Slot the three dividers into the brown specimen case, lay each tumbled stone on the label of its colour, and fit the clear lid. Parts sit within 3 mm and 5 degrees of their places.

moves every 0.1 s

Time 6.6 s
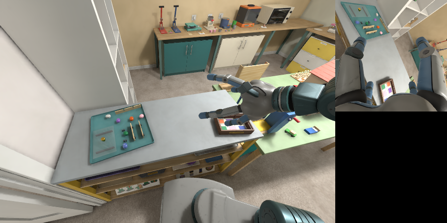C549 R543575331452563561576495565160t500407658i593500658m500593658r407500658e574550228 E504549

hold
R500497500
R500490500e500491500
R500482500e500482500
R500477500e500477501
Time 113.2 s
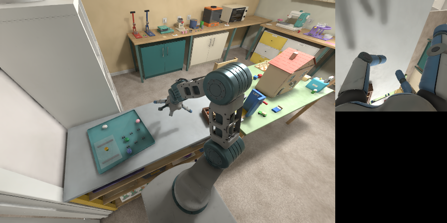C549 R502655399494588546523456587042t500470658i624500638m500530658r376500638e536551324 E475549

R444500491499488501500
R445500491500488501500
R445500491500488501500
R445500491501489501500e479507505
R445500490501489501500e477508505
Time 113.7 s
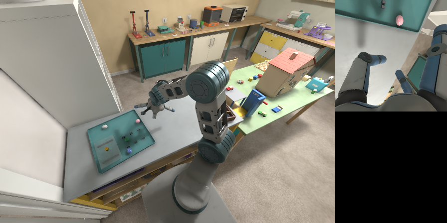C549 R472656394483588543504457590042t500470658i624500638m500530658r376500638e524553327 E475549

R446500490501488502500
R444501491500488501500
R445503491499489499500
R445504491498490497500
R445505491496491496500
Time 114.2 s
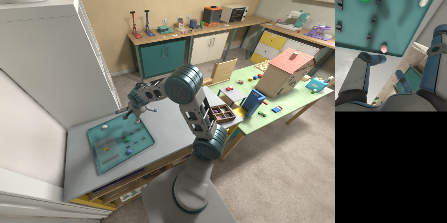C549 R442657389476589538485458589042t500470658i624500638m500530658r376500638e507558332 E475549

R444507492494491494500
R444509492492491492500
R445511492491492490500
R445512492490492490500
R445512492489492490500
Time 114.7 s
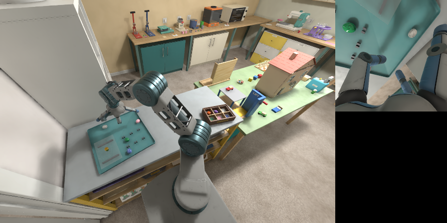C549 R412662384486597520465476591042t500470658i624500638m500530658r376500638e479569339 E475549

R445512493489492491500
R446515493490493492500
R452518493491493493500
R467518495493495495500
R483515498
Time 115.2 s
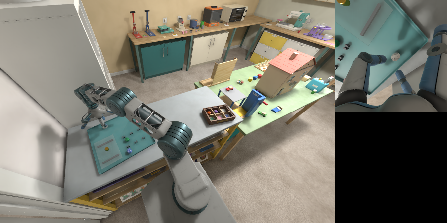C549 R388671379500600501452500588042t500470658i624500638m500530658r376500638e449590344 E475549

R494510501499500500500
R498506501
hold
R500501500
hold
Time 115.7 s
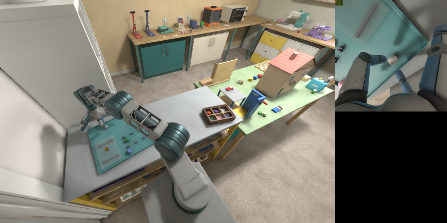C549 R386674380501600500452501588042t500470658i624500638m500530658r376500638e446594345 E475549

hold
hold
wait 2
R498506500t500506500m500494500
R497513500500501500500
R497516500t500506500e497513501
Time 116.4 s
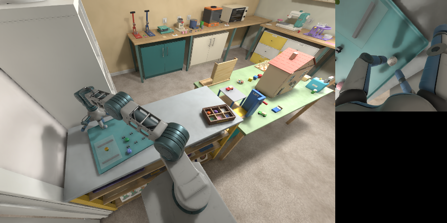C549 R385677380501600500452500588034t500474658i624500638m500527658r376500638e446595345 E475549

R497515501500501501500t500506500m500494500
R499511501500501501500t500506500m500494500
R500507500t500506500m500494500
Rt500506500m500494500
Rt500501499m500499499
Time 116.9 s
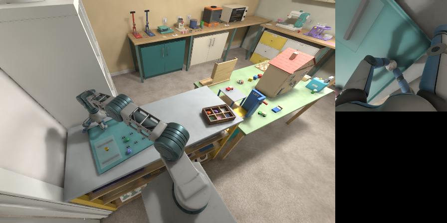C549 R384682380500600500453500588020t500481658i624500638m500520658r376500638e445599345 E475549

Rt500503498i498500502m500494497r502500502
Rt500504497i493500506m500493496r506500506
Rt500505498
Ri493500506r506500505
R500499500i493500505r505500504
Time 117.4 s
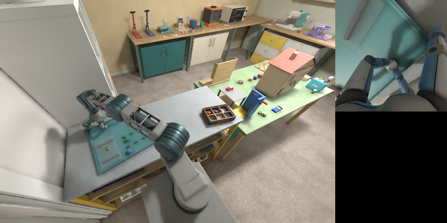C549 R384682380500600500453500588019t500482657i618500644m500519657r381500643e445599345 E475549

R500497500i493500505
R500493500r504500503
R500486500i495500504r504500503
R501478500
R505466500501501500500
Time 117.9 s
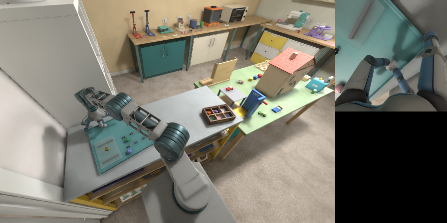C549 R384676380500600500453500588019t500482657i610500650m500520657r387500647e446596345 E475549

R512457502503502501500i503500498m500493497r502500501
R529463505506504504500i505500496
R544476507508506506500
R554485508509507507500r504500502e560460493
R554491507510506508500i498500502e562466490
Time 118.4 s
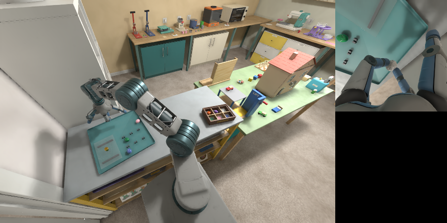C549 R401660383492599512461486591019t500482657i613500647m500519657r390500649e467575342 E475549

R554494507510506508500i495500503e559470488
R555494507510507508500e556472486
R555495507509507508500i499500500r501500501e554476486
R555495507509507508500i498500501e552479485
R554496508507507507500e548484487
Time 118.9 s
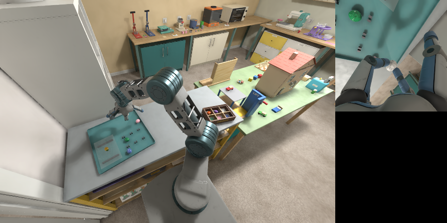C549 R430657388479592532477463590019t500482657i609500649m500519657r393500651e497561334 E475549

R554497508506506505500
R554498508504507504500
R553498509503507502500
R553498509501508500500
R553499509500508498500
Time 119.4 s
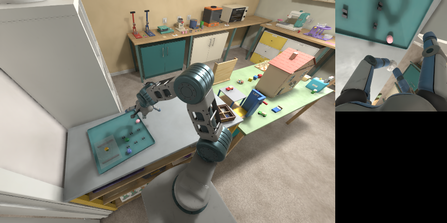C549 R459656392478588542491455589019t500482657i608500650m500519657r393500651e518555329 E475549

R553500509500508497500
R553500509500508497500
R553500509499509497500
R553500509499509497500
R553500509500508497500
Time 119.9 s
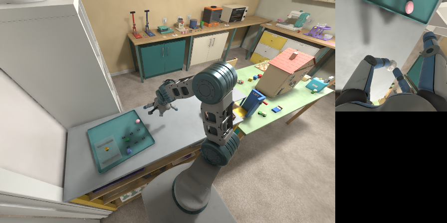C549 R488656397489589544503456590019t500482657i608500650m500519657r393500651e531552326 E475549

R553500509500508498500
R553500509501509498500
R554500509501509497500
R553500509501509497500e518503495
R553500509501508498500
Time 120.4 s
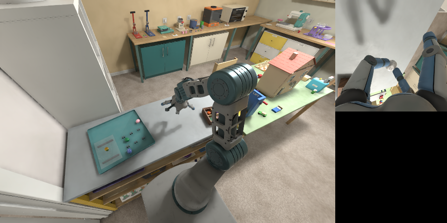C549 R518656402500589546515454588019t500482657i608500650m500519657r393500651e541551322 E475549

R553500509501508498500
R553500510501508498500
R553501510499508499500
R554502509497508500500
R553503509495507501500
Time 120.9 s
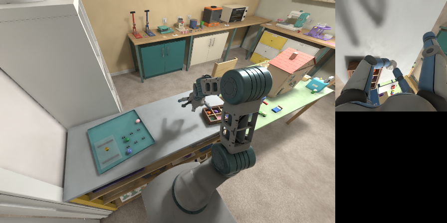C549 R547656407508589545527455585019t500482657i608500650m500519657r393500651e550552323 E475549

R553504510492506502500
R554505510490506504500
R554506511489506504500
R554506511488505504500
R553506510488505504500
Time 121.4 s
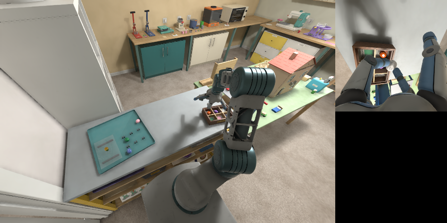C549 R576659412506596526539474588019t500482657i608500650m500519657r393500651e562558334 E475549

R553507510488506504500e527527529
R553508511488506503500
R551510510488506503500
R545513510490505502500
R531515507493503501500
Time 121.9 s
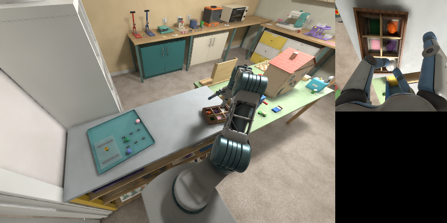C549 R603664416500600504549497587019t500482657i608500650m500519657r393500651e576576351 E475549

R516513503497502500500
R505507502
R501502501
hold
hold
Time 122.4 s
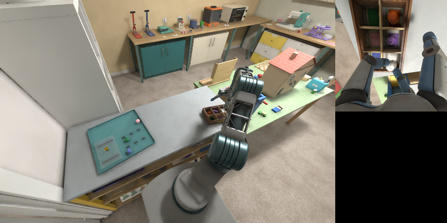C549 R607668417500600501550499587019t500482657i608500650m500519657r393500651e578581355 E475549

R501501500499500500500
R502503500
R501503501
hold
hold
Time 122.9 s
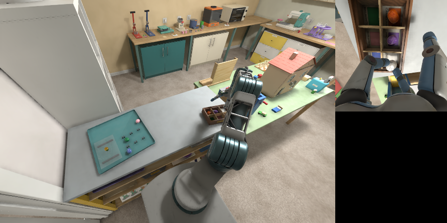C549 R608669417500600500550500587019t500482657i608500650m500519657r393500651e578582355 E475549

hold
hold
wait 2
R500505499
R500511499
R500516500
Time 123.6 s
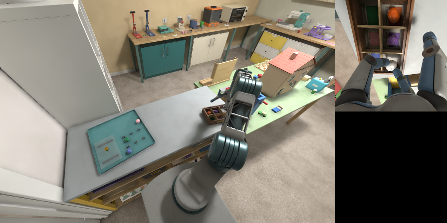C549 R608672417500600500550500587019t500482657i608500650m500519657r393500651e578583356 E475549

R499518500
R499516500
R500513500
R500509500
R500505500
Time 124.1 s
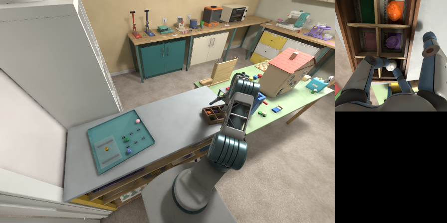C549 R607679417500600500550500587018t500482657i608500650m500519657r393500651e579586357 E475549

hold
R500501500
hold
hold
Rt500502499m500497499
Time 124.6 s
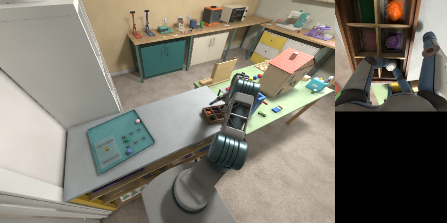C549 R607680417500600500550500587018t500482658i608500650m500519657r393500651e579586357 E475549

Rt500499500m500499500
Rt500498500m500502500
hold
hold
hold
Rm500503500
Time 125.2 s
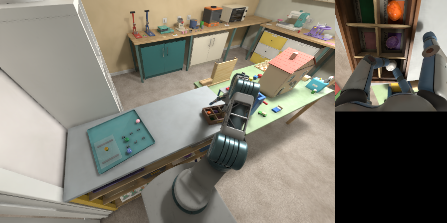C549 R607680417500600500550500587019t500481657i608500650m500519657r393500651e579586357 E475549

R500500500t500498501m500503501
R500499500m500504501
hold
R500496500t500498500
R500491500m500504501
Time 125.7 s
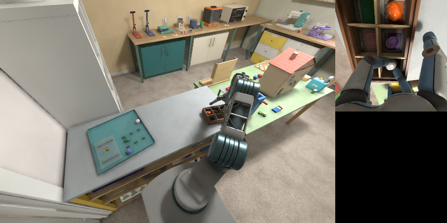C549 R607679417500600500550500587023t500479658i608500650m500521657r393500651e579586357 E475549

R500486500
R500480500i508500495m500499500r492500494
R500482500i512500492m500498500r487500491
R500490500i513500491r487500491
Ri509500493r490500493
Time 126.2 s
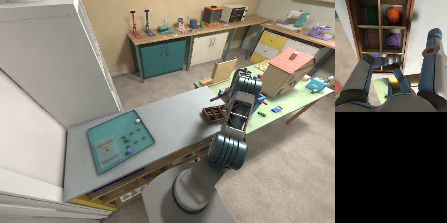C549 R607671417500600500550500587024t500478658i618500644m500522657r383500644e578582356 E475549

Ri506500495r494500495
hold
R498494499501501500500t500491500i502500498m500509500
R494483497502501500500r498500498e498487489
R483475491505501498500i501500499r499500499e492472478
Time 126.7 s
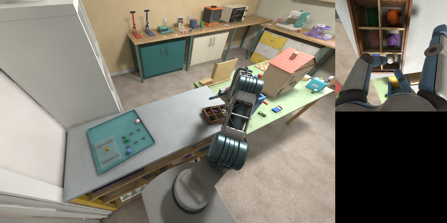C549 R606668417500600501551499586036t500472658i623500639m500527657r377500639e577579354 E475549

R468476484509502497500
R456481478512503496500
R451487474514503496500
R450491473514503496500
R450493472514503497500
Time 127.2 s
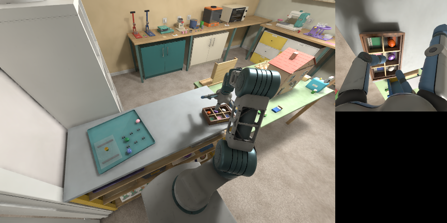C549 R584659406509597524554475580042t500469658i624500638m500530657r376500638e565557331 E475549

R450494473513503497500
R450495474512503498500
R449496477510503500500
R449498478507502502500e487493476
R449499480503502504500
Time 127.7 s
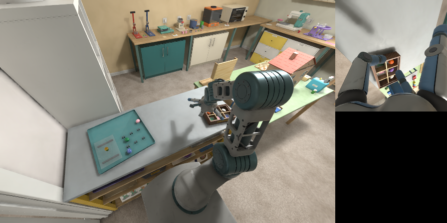C549 R557656394513589544558458570042t500469658i624500638m500530657r376500638e554549313 E475549

R449499481501502506500
R447500483499502507500
R448500483498502508500
R448500482498502508500e495502496
R448500483498501508500e493503498
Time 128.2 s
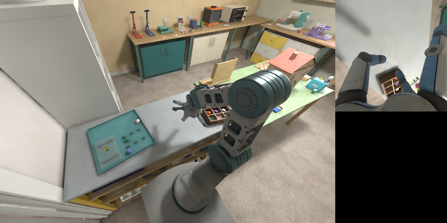C549 R529655384504590543566465567042t500469658i624500638m500530657r376500638e550548309 E475549

R448500482498501508500e491501500
R448500483498502508500
R448501484498502508500
R448500484498501508500
R448501482498501508500
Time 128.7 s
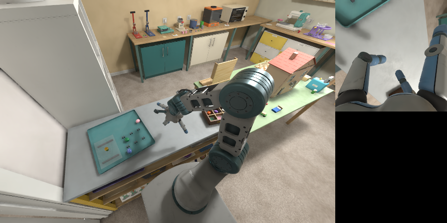C549 R500655375492591540572477565042t500469658i624500638m500530657r376500638e543548311 E475549

R448501481497502507500
R449502480496502506500
R451504477494502504500
R453507474492502501500
R454509471491502499500
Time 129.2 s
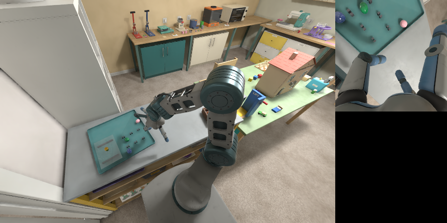C549 R473658363486594532577489563042t500469658i624500638m500530657r376500638e530550316 E475549

R456510468490502498500
R457511467489502496500
R458512467488502495500
R458513467488502495500
R460514468489503496500e460518506
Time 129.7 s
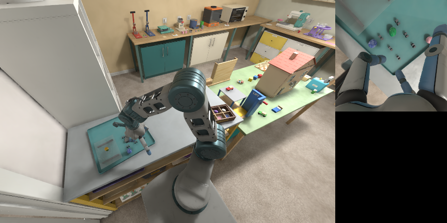C549 R450664344495599513579496561042t500469658i624500638m500530657r376500638e508555321 E475549

R462517469489502496500
R470518476491501497500
R482517486495501498500
R493513494497501500500
R498508498
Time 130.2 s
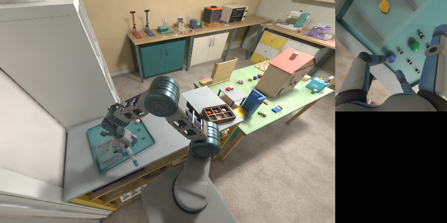C549 R437673333500600500581499559042t500469658i624500638m500530657r376500638e493563323 E475549

R499505500
hold
hold
hold
hold
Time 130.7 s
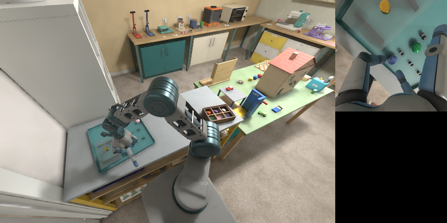C549 R437674333500600500581500559042t500469658i624500638m500530657r376500638e492563323 E475549

hold
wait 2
R500506501t500505500m500495500
R500513503
R500516503t500505500
R500515502t500505500m500495500
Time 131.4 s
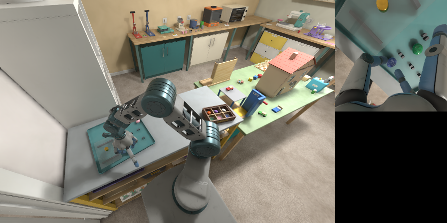C549 R437678334500600500581500559033t500474658i624500638m500526657r376500638e490565324 E475549

R501511501t500505500m500495500
R501507500t500505500m500495500
R500502500t500505500m500495500
Rt500505500m500495500
Rt500506500m500495500
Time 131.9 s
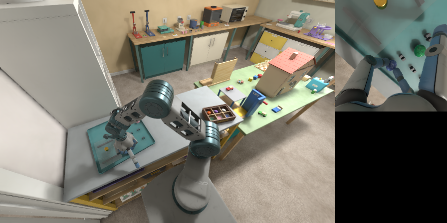C549 R437682334500600500581500559020t500481658i624500638m500520658r376500638e488567325 E475549

R500500500t500502499m500498499
Rt500504497i498500502m500493496r504500503
Ri495500505r506500506
R500499500t500505498i493500506m500491497r507500506
R500497500i494500505m500492497r507500505
